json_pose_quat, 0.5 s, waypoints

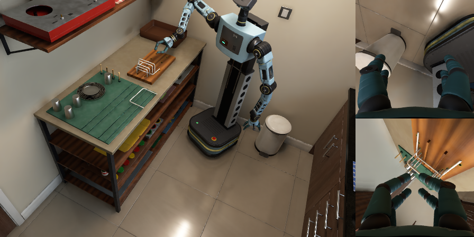R 459 -397 1008, 89 -8 -46, -29 67 -68, 14, tips 18 -15 131, 19 15 131, -19 15 131, -19 -15 131. L -64 328 481, -31 -5 -95, 70 -68 -19, 112, tips 19 66 131, 19 -66 131, -19 -66 131, -19 66 131. Base. Camera 1524 1057 2128, -48 -51 -72, -79 61 10
{"right": {"position": [0.459, -0.397, 1.008], "rotation": [0.462, -0.324, 0.789, -0.242], "gripper": 0.014, "thumb": [0.018, -0.015, 0.131], "index": [0.019, 0.015, 0.131], "middle": [-0.019, 0.015, 0.131], "ring": [-0.019, -0.015, 0.131]}, "left": {"position": [-0.064, 0.328, 0.481], "rotation": [0.039, -0.904, -0.396, 0.156], "gripper": 0.112, "thumb": [0.019, 0.066, 0.131], "index": [0.019, -0.066, 0.131], "middle": [-0.019, -0.066, 0.131], "ring": [-0.019, 0.066, 0.131]}, "base": [0.000, 0.000, 0.000]}

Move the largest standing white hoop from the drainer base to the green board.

{"right": {"position": [0.475, -0.403, 1.003], "rotation": [0.542, -0.431, 0.656, -0.299], "gripper": 0.015, "thumb": [0.018, -0.015, 0.132], "middle": [-0.019, 0.016, 0.131], "ring": [-0.019, -0.016, 0.131]}}
